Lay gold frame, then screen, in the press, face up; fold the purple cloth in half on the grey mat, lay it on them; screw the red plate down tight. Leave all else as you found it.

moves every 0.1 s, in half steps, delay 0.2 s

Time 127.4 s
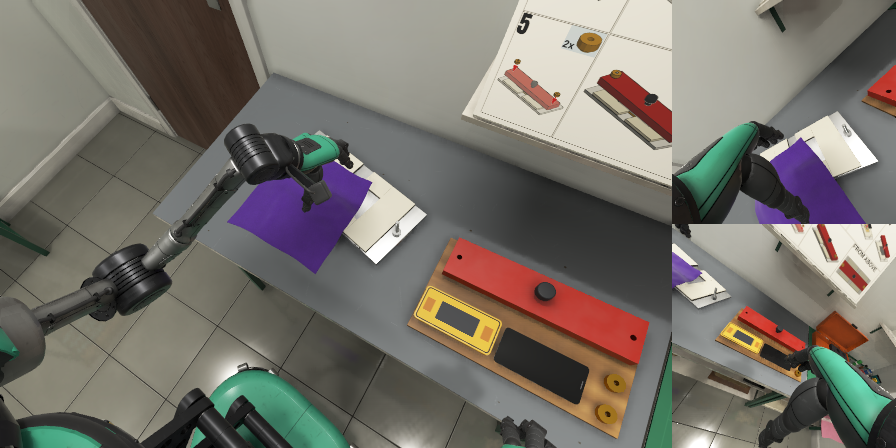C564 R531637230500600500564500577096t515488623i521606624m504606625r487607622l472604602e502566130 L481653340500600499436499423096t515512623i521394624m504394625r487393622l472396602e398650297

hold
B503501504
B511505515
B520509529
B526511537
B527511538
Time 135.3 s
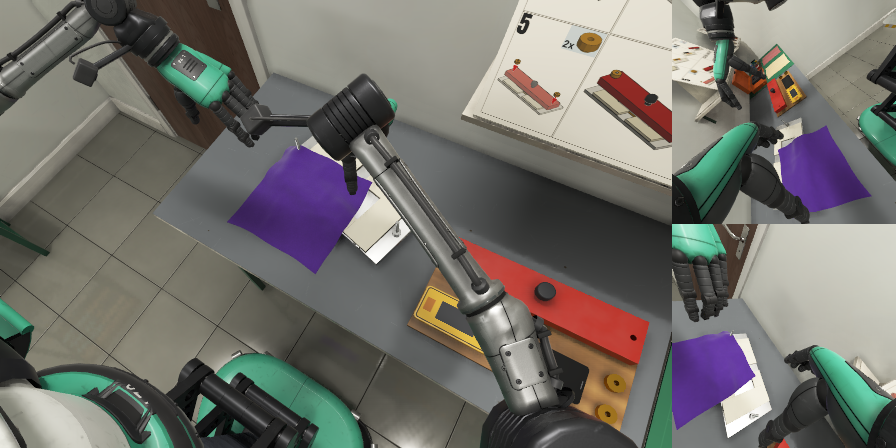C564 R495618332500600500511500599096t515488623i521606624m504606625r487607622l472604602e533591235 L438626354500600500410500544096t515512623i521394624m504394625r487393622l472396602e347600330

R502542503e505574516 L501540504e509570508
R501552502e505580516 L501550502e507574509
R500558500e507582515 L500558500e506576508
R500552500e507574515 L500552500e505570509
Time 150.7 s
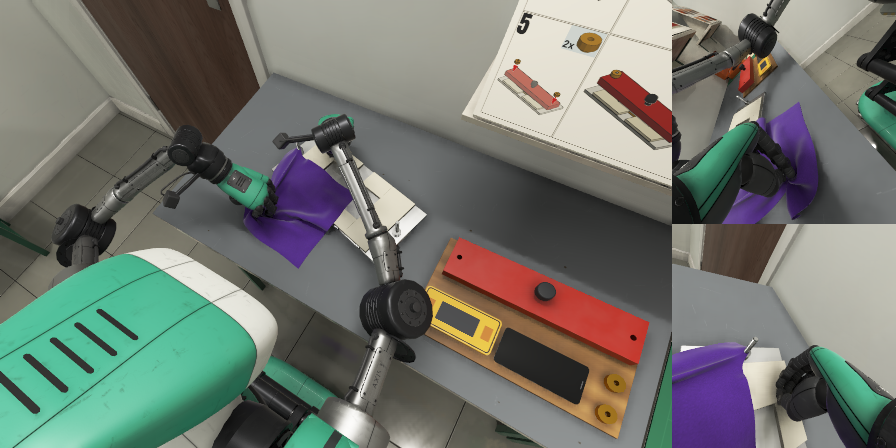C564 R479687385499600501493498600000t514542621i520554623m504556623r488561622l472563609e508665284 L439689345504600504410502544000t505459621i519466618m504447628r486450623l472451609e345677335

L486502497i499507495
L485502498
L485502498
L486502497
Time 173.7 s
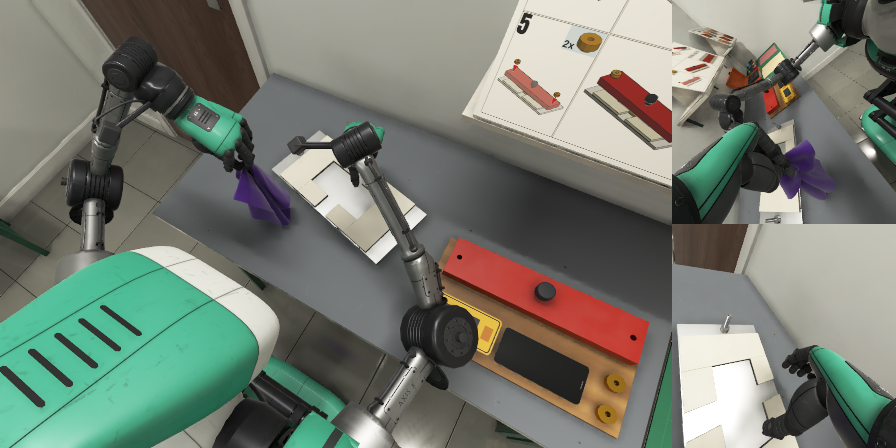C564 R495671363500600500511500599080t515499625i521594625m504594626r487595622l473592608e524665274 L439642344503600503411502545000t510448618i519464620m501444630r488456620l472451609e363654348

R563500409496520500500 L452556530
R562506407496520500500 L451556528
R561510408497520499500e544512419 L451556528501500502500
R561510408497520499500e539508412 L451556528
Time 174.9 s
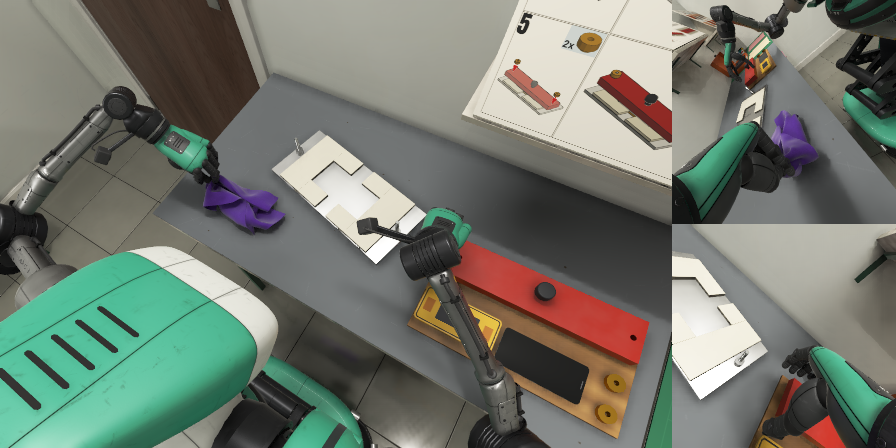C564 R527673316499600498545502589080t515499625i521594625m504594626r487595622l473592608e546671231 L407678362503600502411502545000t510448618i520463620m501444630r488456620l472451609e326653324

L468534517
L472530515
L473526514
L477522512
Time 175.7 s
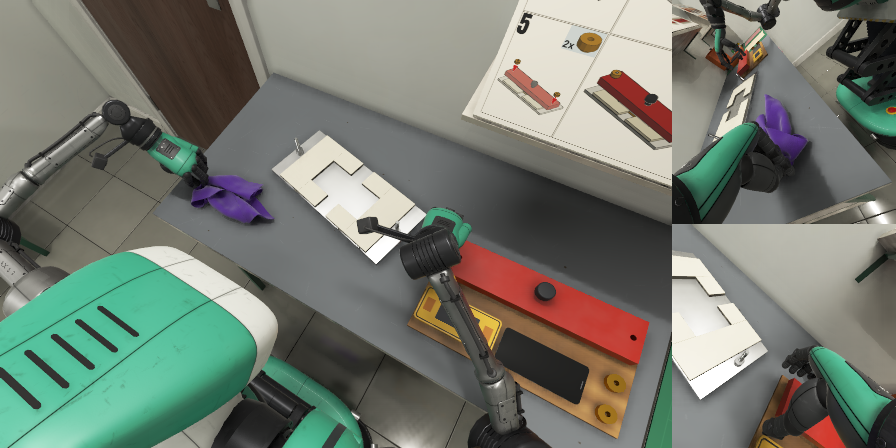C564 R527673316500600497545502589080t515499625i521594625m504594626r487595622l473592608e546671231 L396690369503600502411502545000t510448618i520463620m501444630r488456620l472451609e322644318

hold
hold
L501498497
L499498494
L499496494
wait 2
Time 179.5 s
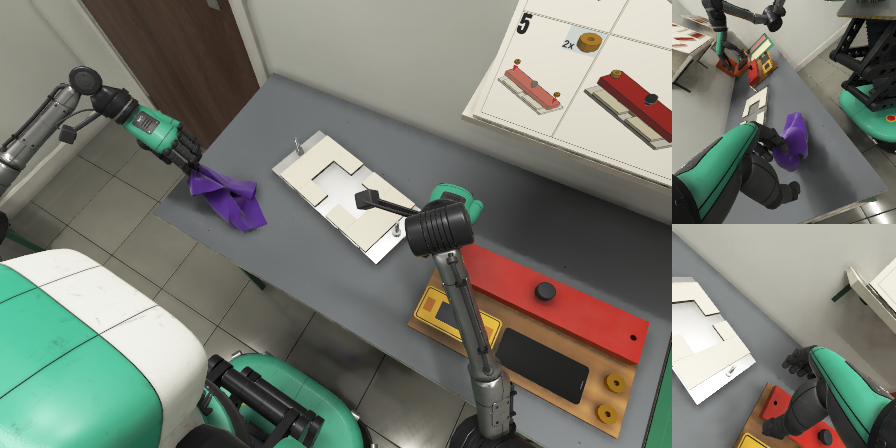C564 R527654316499600498545502589080t515499625i521594625m504594626r487595622l473592608e537656230 L396668368503600502411502545045t515483624i521423626m504423625r487423621l473420609e323636318

hold
hold
hold
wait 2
Ri499501501
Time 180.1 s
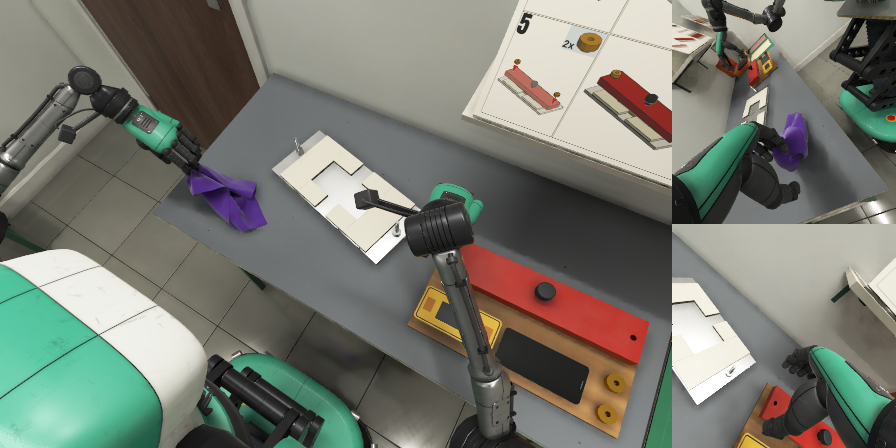C564 R527653316500600498545502589080t515499625i521594625m504594626r487595622l473592608e537655230 L396668368503600502411502545045t515483624i521423626m504423625r487423621l473420609e323636318

Rt500498500i498504501m500490499r500494500l499503499
Rt500494500i496507500m501467485r500471493l501486503
Rt500491499i495509498m502454462r502451472l505457493
Rt500491498i496507498m502466455r502457454l507446468
Rm502485467r503478456l504468453
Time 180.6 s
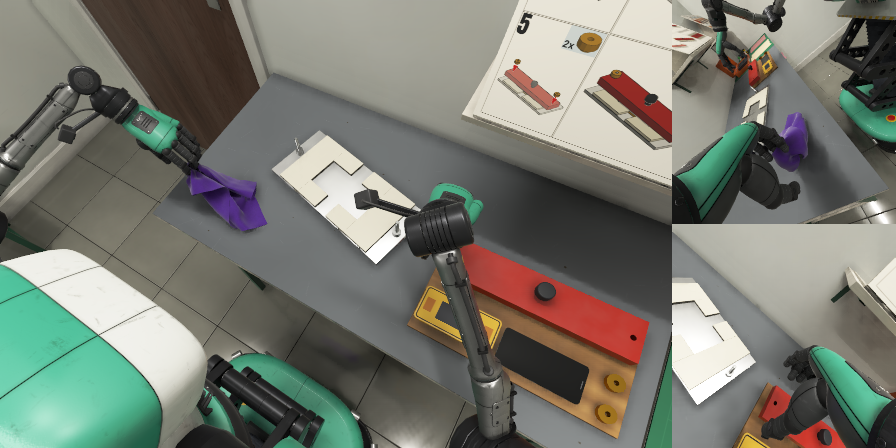C564 R527653316499600498545502589075t515495625i518600625m504568616r487573618l474583610e537655230 L396668368503600502411502545045t515483624i521423626m504423625r487423621l473420609e323636318

Rm501497486r501494478l501492463
Rr500499495l500501485
Rt501500500m500500499r500500498l501501495
R502504492t501510502i500495502r500501496l500500497 L500502500t500505500i500495499m500496500r500495500l500495500
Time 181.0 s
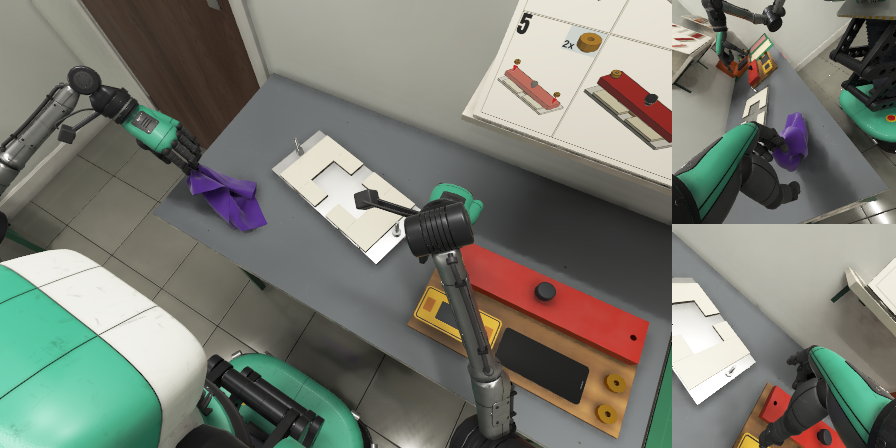C564 R527653316500600498545502589072t514488623i515606624m506544576r490540570l478538565e537655230 L396668368503600502411502545045t515483624i521423626m504423625r487423621l473420609e323636318

R507512477500502500500i500490502 L500510500t500510500i500490499m500490500r500489500l500490500
R513524457500504500500t500509501i500490501l500500499 L502516499t500515500i500485500m500485500r500485500l500487498
R520536438500504500500r500500499 L502516499t500517500i500484500m500483500r500484500l500487496
R526542425502506499500t500503500i500498500m500500499 L499516498t500517499i500483499m500483500r500487500l500489495
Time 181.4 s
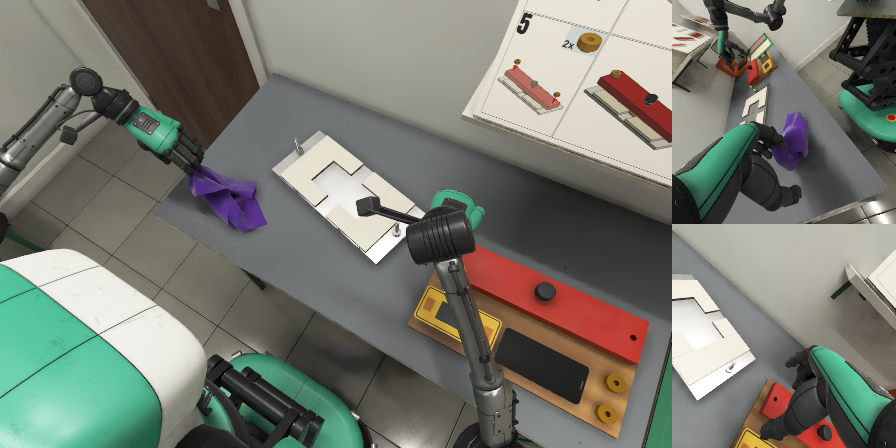C564 R528655313500600498546502589059t516496625i515598626m506544575r490540567l478539560e537656227 L396670368503600502411502545060t515490624i521416625m504416625r487415622l472412609e323636318

R527544419503506501500t500501500 L499518498t500514499i500488499m500487500r500489500l500491496
R526546420501506502500 L500518500t500508499i500493499r500493500l500493496
R523546427500504500500 L500518500r500494500
R518546439 L500514500
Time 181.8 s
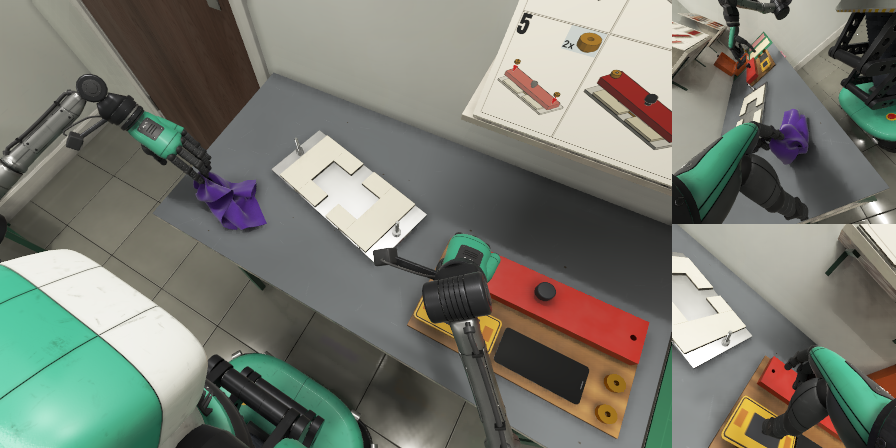C564 R534664297500600500549500587054t515500625i515594626m506544574r490540566l479539560e538658206 L396673368503600502411502545096t515510623i522395624m504395626r487397622l472399604e323636317

R513548457
R508548471498502501500
R506544482
R504532488
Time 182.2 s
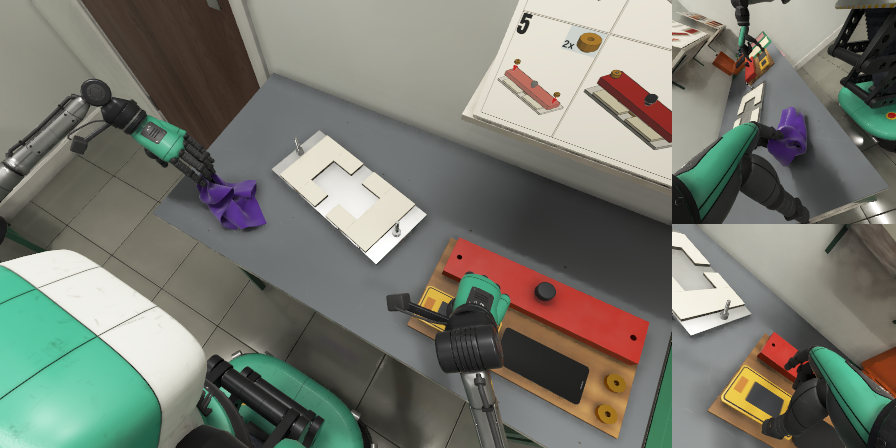C564 R537675286500600500550500586054t515500625i515594626m506544574r490540566l479539560e535652185 L396676368503600502411502545096t515512623i522394624m504394625r487393622l472395602e323636317

hold
hold
hold
hold
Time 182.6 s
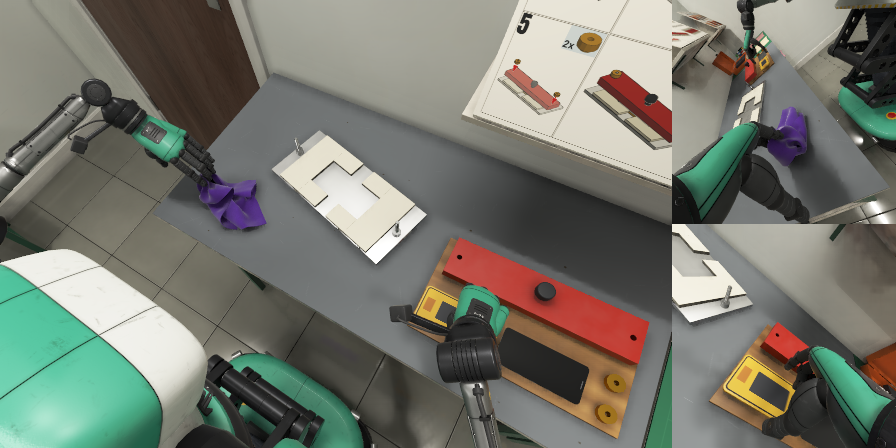C564 R538680284500600500551500586054t515500625i515594626m506544574r490540566l479539560e533654181 L396676368503600502411502545096t515512623i522394624m504394625r487393622l472395602e323636317

R500514500
R499528498
R499532498502500499500
R500528500
R500526500
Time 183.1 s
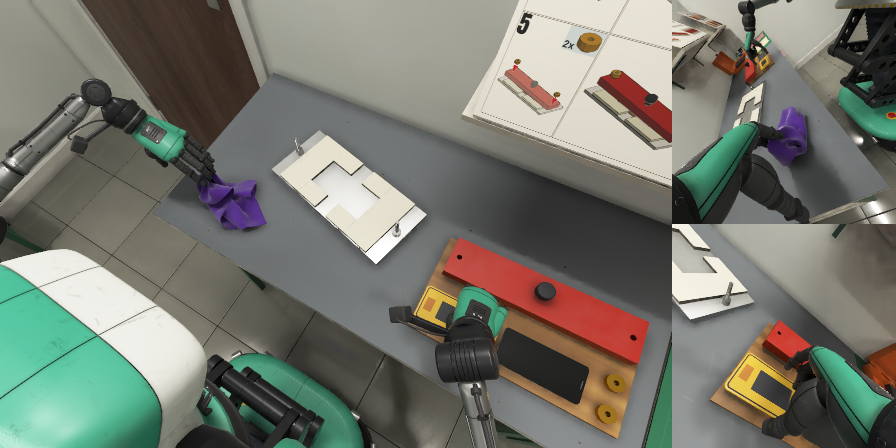C564 R538682284500600499551501586054t515500625i515594626m506544574r490540566l479539560e532655180 L396676368503600502411502545096t515512623i522394624m504394625r487393622l472395602e323636317

R499524498
R499514498
hold
R500500500
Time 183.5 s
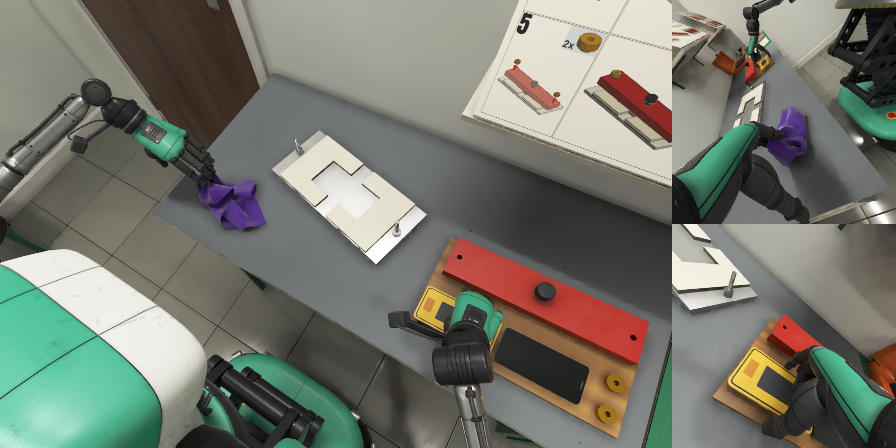C564 R538689284500600500551500586055t515500625i515595626m506544574r490540566l479539560e530657179 L396676368503600502411502545096t515512623i522394624m504394625r487393622l472395602e323636317

hold
R500500500t500502500i500501500
Rt500504500
Rt500504500
Rt500504500
Rt500504500
Rt500504500
Rt500504500
Rt500504500
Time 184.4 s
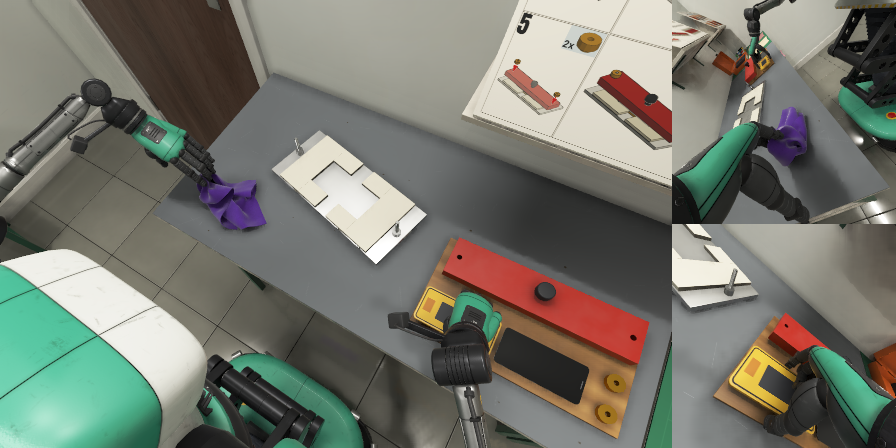C564 R538689284500600500551500586049t515506625i515596626m506544574r490540566l479539560e530658179 L396676368503600502411502545096t515512623i522394624m504394625r487393622l472395602e323636317

Rt500504500
hold
Rt500502500i500497501
Rt500506500i500492501m500500498r500500498l500500498
Rt500510499i500488501m500500497r500500497l501500497
Rm500500497r500500497
Rt500511499m500500497r500500497l501501497
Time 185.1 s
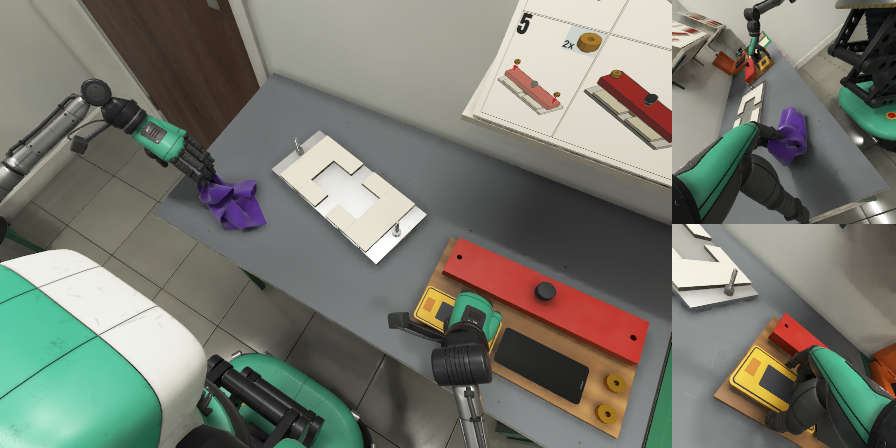C564 R538689284500600500551500586044t515510625i515594626m506544573r490540566l479539559e530658179 L396676368503600502411502545096t515512623i522394624m504394625r487393622l472395602e323636317

Ri500490500m500500497r500500497
Rm500500497r500500497l500500498
Ri501490501m500500497r500500497l500500498
hold
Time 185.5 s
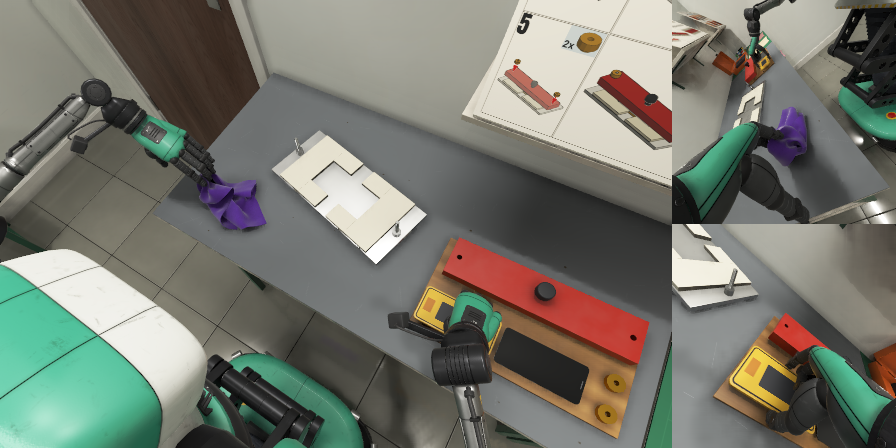C564 R538690284500600500551500586043t515511624i515593626m506544569r490540562l479540555e530658179 L396676368503600502411502545096t515512623i522394624m504394625r487393622l472395602e323636317

Rm500500497r500501497l500501498
hold
R498488501
R495466508t501511500m500501498r500501499l500501499
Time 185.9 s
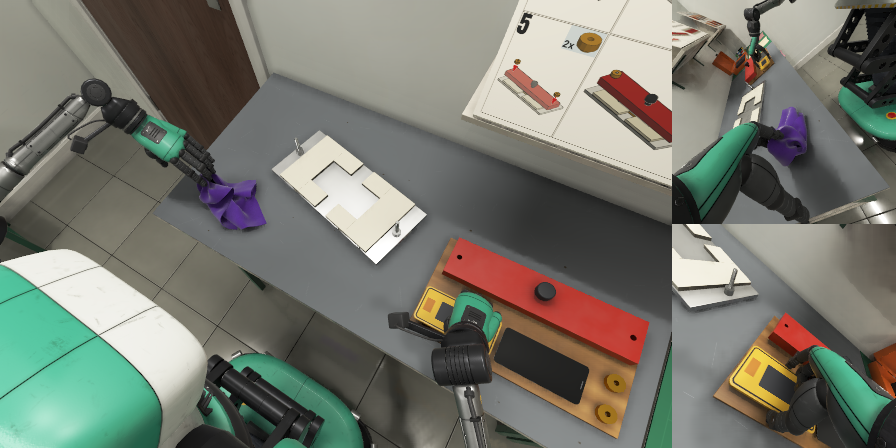C564 R538690284500600500551500586043t515511624i515593626m506544566r490540559l479540553e530658179 L396676368503600502411502545096t515512623i522394624m504394625r487393622l472395602e323636317

R487446520500502500500e521496537
R474434537500504500500e523514568
R463436554500506500500i500489501r499501499e521528598
R455446571500508500500
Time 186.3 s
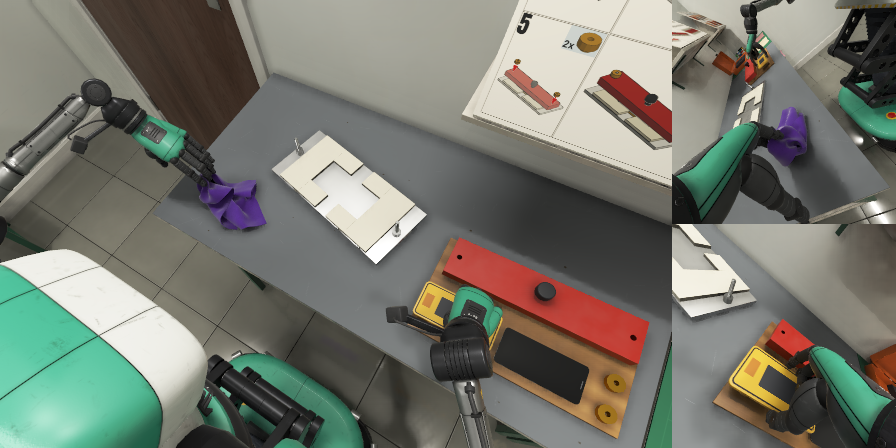C564 R537683286500600500552500586043t515511625i516593626m506545563r490541557l478541551e532657182 L396676368503600502411502545096t515512623i522394624m504394625r487393622l472395602e323636317

R446460583500508500500
R439476588500508500500
R436490590502510499500
R437496591502512499500
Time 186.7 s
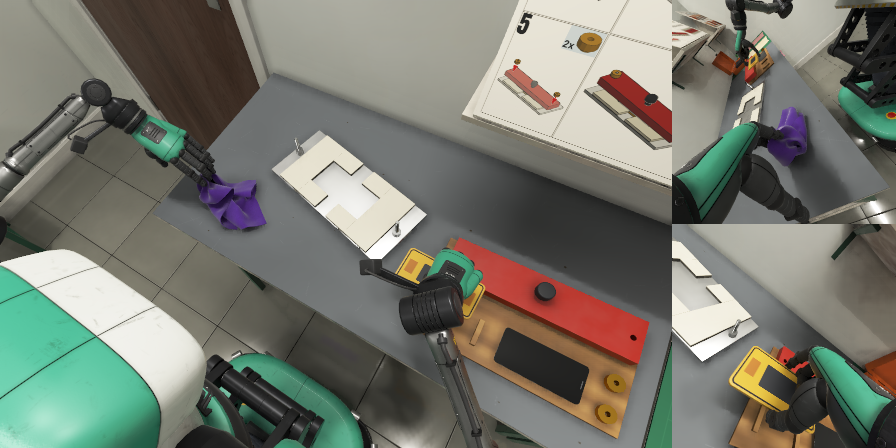C564 R527673300500600499556500583043t515511625i515593626m506545563r490542556l478542551e535663207 L396676368503600502411502545096t515512623i522394624m504394625r487393622l472395602e323636317

R437498591502510499500
R437498591503510501500
R438498590503510501500
R438498590502510499500
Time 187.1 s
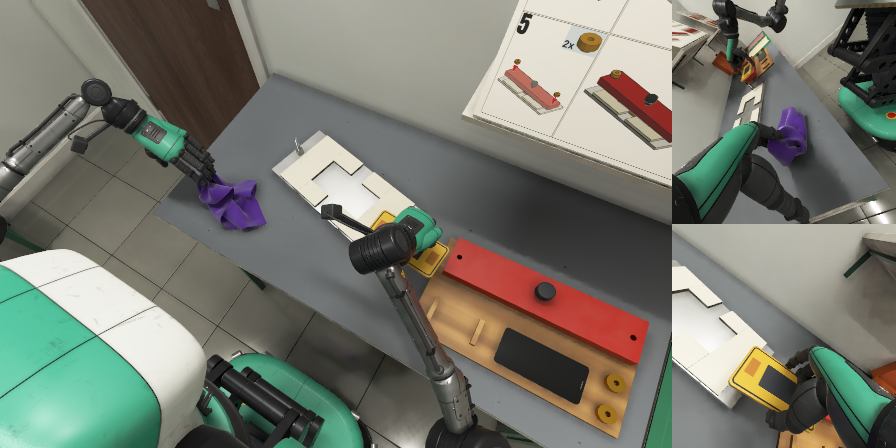C564 R515672317500600499562500578043t515511625i515593626m506545563r490542556l478542551e529667233 L396676368503600502411502545096t515512623i522394624m504394625r487393622l472395602e323636317

R437498589502510499500
R437500589503512501500e451468580
R443508583503510501500e466454566
R455522568501506502500e480454548
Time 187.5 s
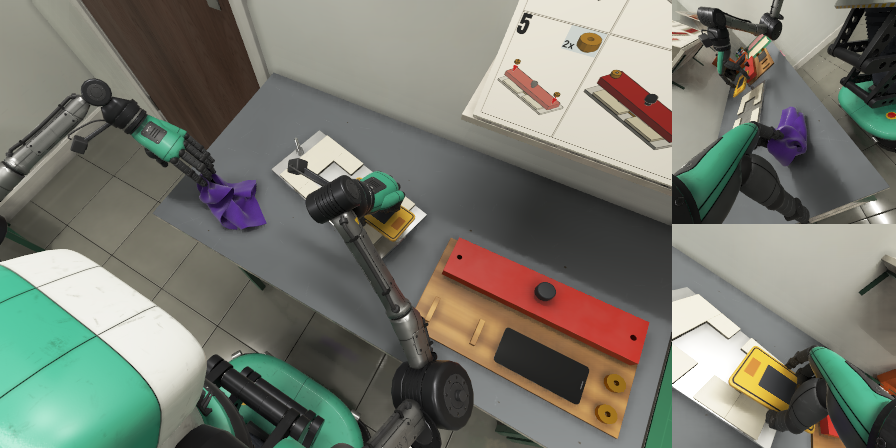C564 R500671339501600499568500573043t515511625i515593626m506545563r490542556l478542551e518664254 L396676368503600502411502545096t515512623i522394624m504394625r487393622l472395602e323636317

R466534552501504502500e484470531
R475546539e481492519
R480552532e478508509
R484548524e480512505
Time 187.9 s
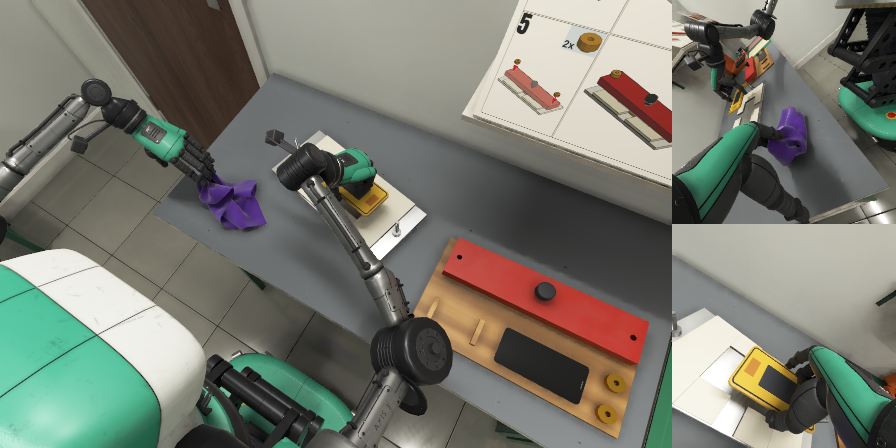C564 R489676353501600499572500569043t515511625i515593626m506545563r490542556l478542551e511655266 L396676368503600502411502545096t515512623i522394624m504394625r487393622l472395602e323636317

R489534516
R495518508
hold
hold
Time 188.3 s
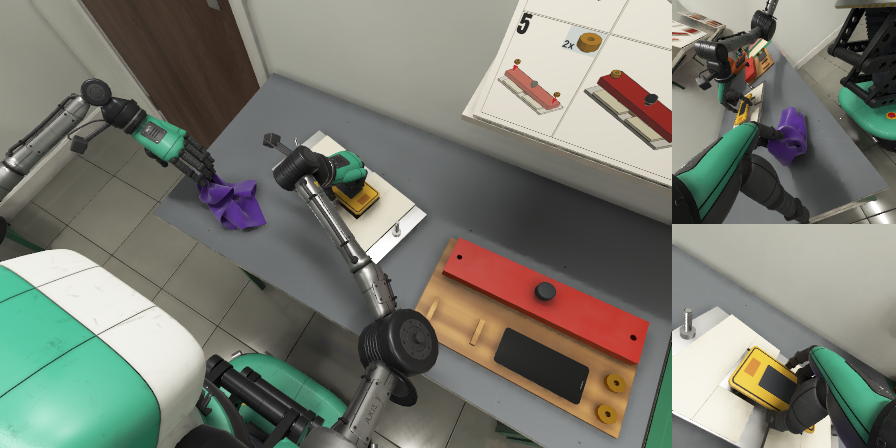C564 R486685359501600499573500569043t515511625i515593626m506545563r490542556l478542551e507657268 L396676368503600502411502545096t515512623i522394624m504394625r487393622l472395602e323636317

hold
hold
hold
hold
R499500498
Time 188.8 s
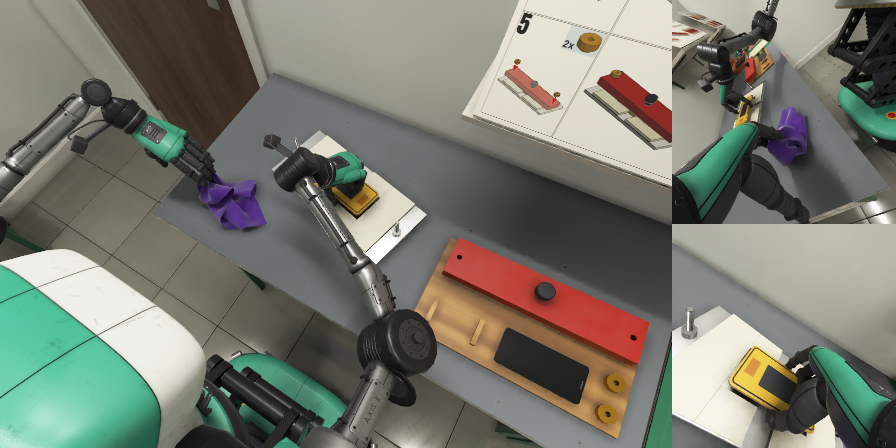C564 R486686359500600500572500569043t515511625i515593626m506545563r490542556l478542551e507657268 L396676368503600502411502545096t515512623i522394624m504394625r487393622l472395602e323636317

R497502499
R497504499
R499506498
R500506500
R500506500
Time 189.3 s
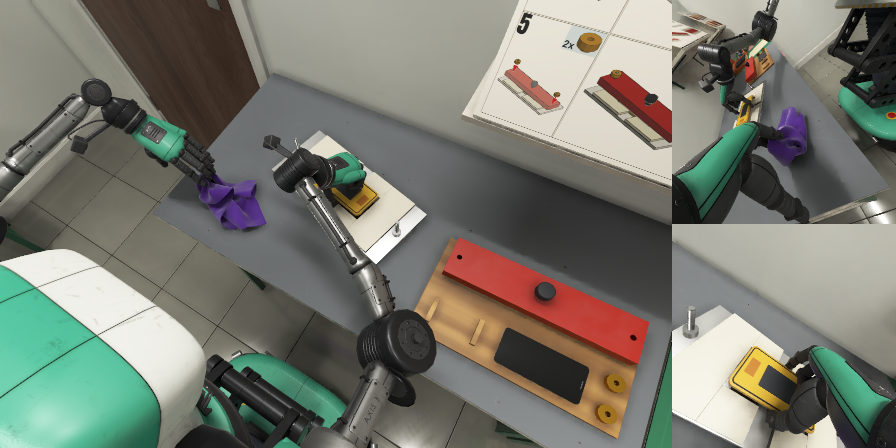C564 R485687359500600500572500569043t515511625i515593626m506545563r490542556l478542551e506657268 L396676368503600502411502545096t515512623i522394624m504394625r487393622l472395602e323636317

R500506500
R500506500
R500504500
hold
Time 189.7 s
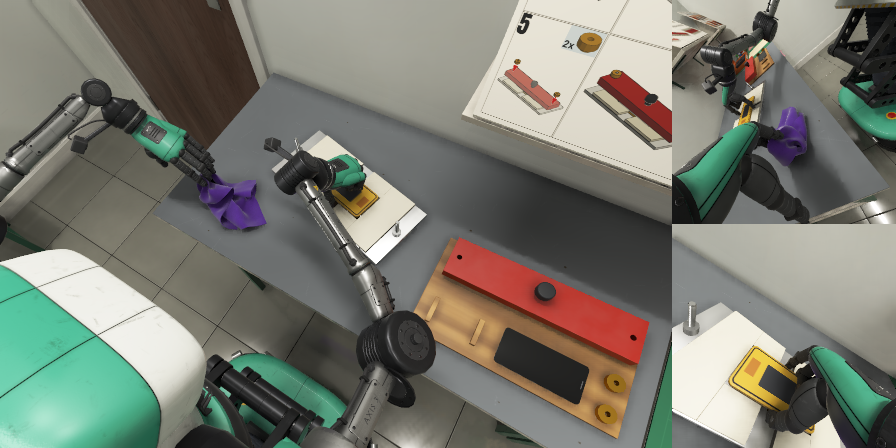C564 R485689359500600500572500569043t515511625i515593626m506545563r490542556l478542551e506658268 L396676368503600502411502545096t515512623i522394624m504394625r487393622l472395602e323636317

hold
Rt501506500i500494501
Rt500501500i500499500
Rt500499500i500501500
Rt500498500i500501500
Rt500497500i500501500
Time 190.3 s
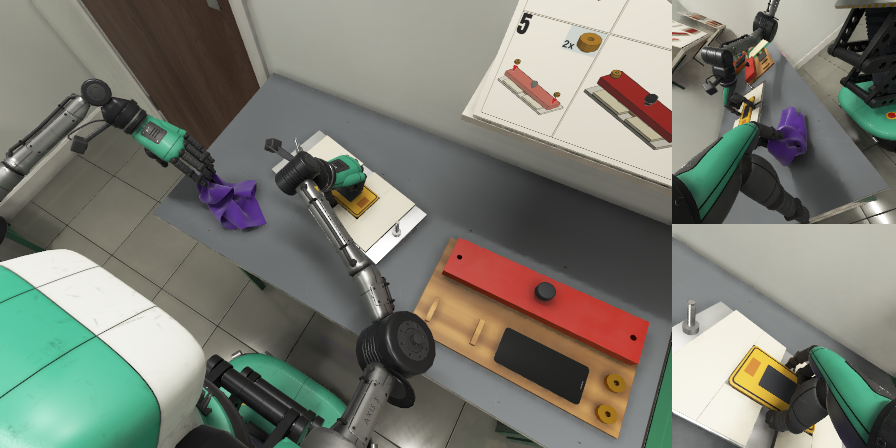C564 R485689359500600500572500569044t515511625i515595626m506545563r490542556l478542551e506658268 L396676368503600502411502545096t515512623i522394624m504394625r487393622l472395602e323636317

Ri500501500
R502492496
R506474491t500498500
R515454483t500495500i500499500m500499503r500499502l500499501
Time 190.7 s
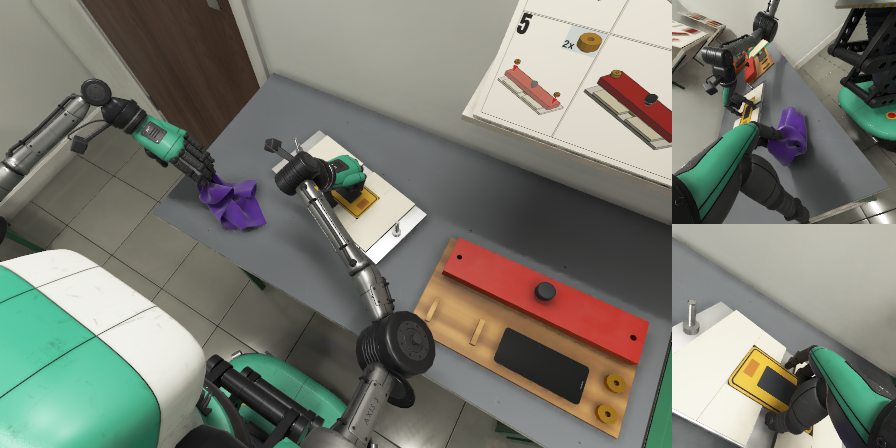C564 R485689359500600500572500569047t515509625i515596626m506545563r490542556l478542551e506658268 L396676368503600502411502545096t515512623i522394624m504394625r487393622l472395602e323636317

R533442463500498500500t500493500m500499506r500499504l501497503
R551438445500496500500i500498500m500500506l501498505
R560444434500494500500i500498500m500500506r500499506e564492451
R563454428500494500500m500500505l500500502e566494443
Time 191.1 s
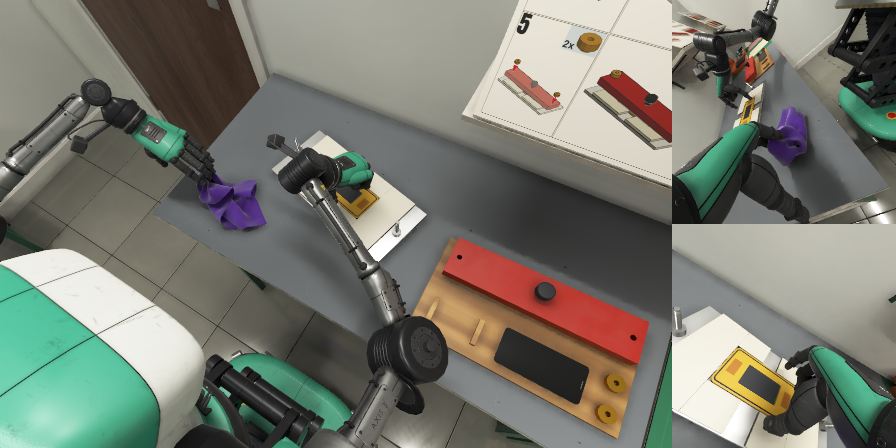C564 R490679354500600500572500570052t515503625i515595626m506544567r490541559l478539553e511657266 L396676368503600502411502545096t515512623i522394624m504394625r487393622l472395602e323636317

R569470422498494501500t500499500m500500504r500499504l500500502e563500430
R571486421497492499500e558506419
R572496420497492499500r500500502l501500502e554504410
R574500418498492501500
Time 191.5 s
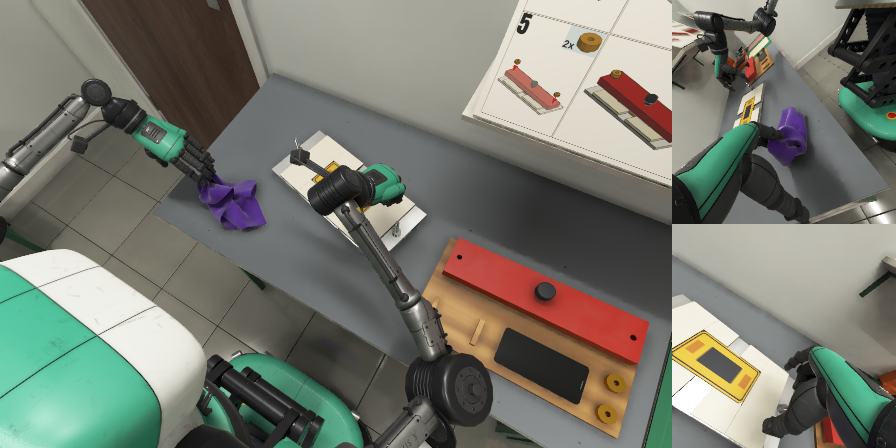C564 R504671338500600501569499573053t515501625i515594626m506544573r490540565l478539557e524656253 L396676368503600502411502545096t515512623i522394624m504394625r487393622l472395602e323636317

R574500418498492501500l500500502
R571500418498492501500l500500501
R571500418500492500500
R572500420500492500500
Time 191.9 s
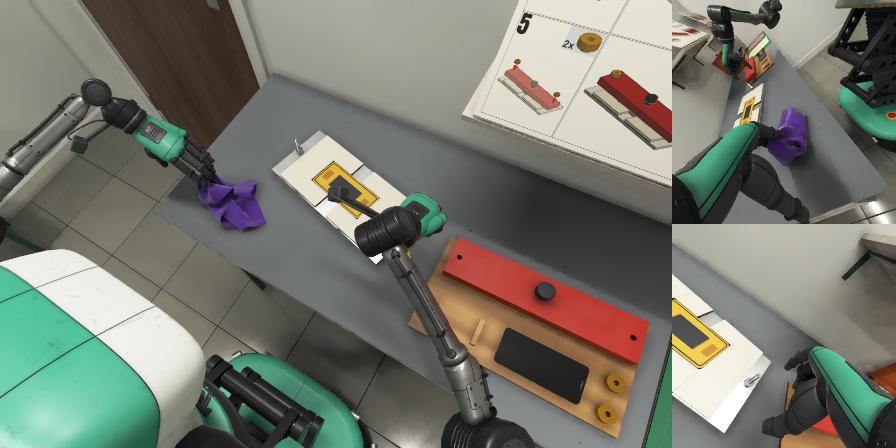C564 R520671321500600500564500577054t515500625i515594626m506544574r490540566l478539559e535657233 L396676368503600502411502545096t515512623i522394624m504394625r487393622l472395602e323636317

R572500420498494501500
R572500420498494501500e512446384
R572500420498492501500
R572500420500492500500
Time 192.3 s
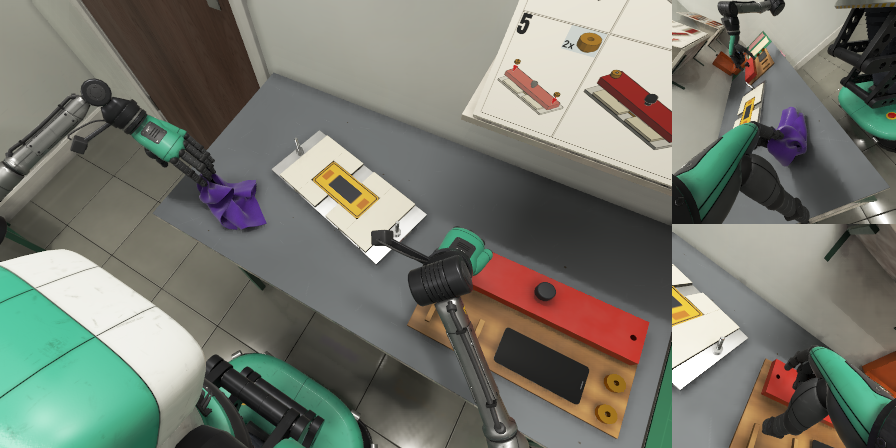C564 R533671306500600501560499580054t515500625i515594626m506544574r490540566l478539559e540652209 L396676368503600502411502545096t515512623i522394624m504394625r487393622l472395602e323636317

R571500418500492500500
R571500418500492500500
R571498421498494501500e458360429
R568502427500496500500e456394452
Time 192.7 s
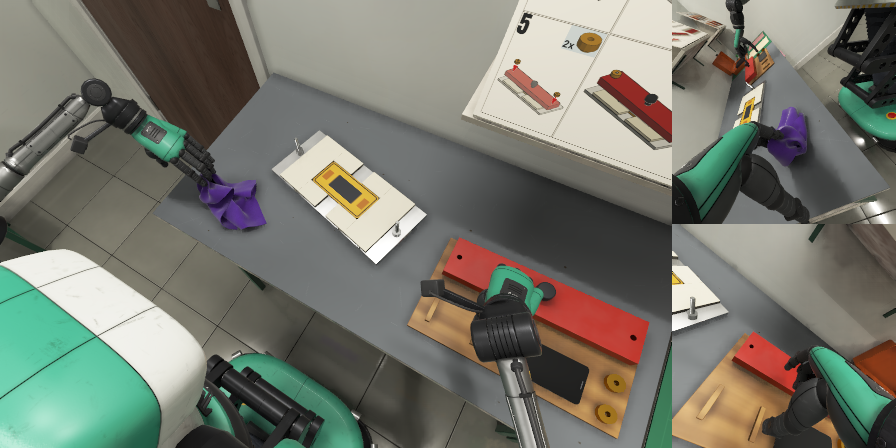C564 R551671287500600500554500584054t515500625i515594626m506544574r490540566l479539559e539633183 L396676368503600502411502545096t515512623i522394624m504394625r487393622l472395602e323636317

R560512437500496500500
R549522446
R541530453
R534536460
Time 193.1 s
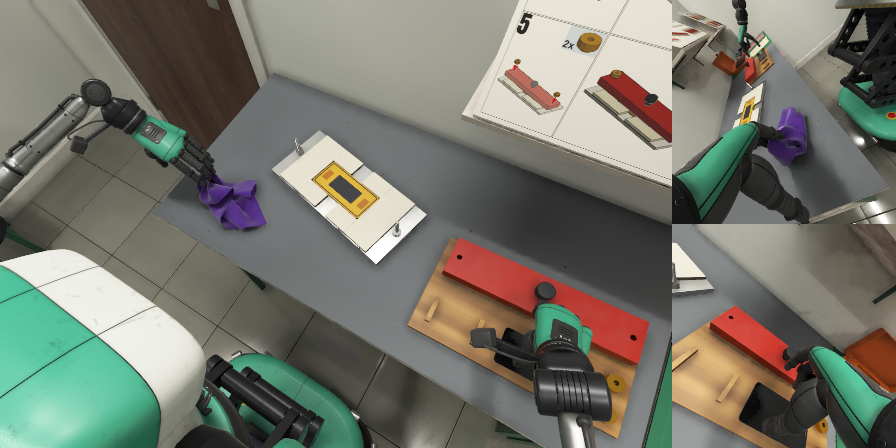C564 R564673272500600500551500586054t515500625i515594626m506544574r490540566l479539559e531609171 L396676368503600502411502545096t515512623i522394624m504394625r487393622l472395602e323636317

R529534468
R520524476
R510512486
hold
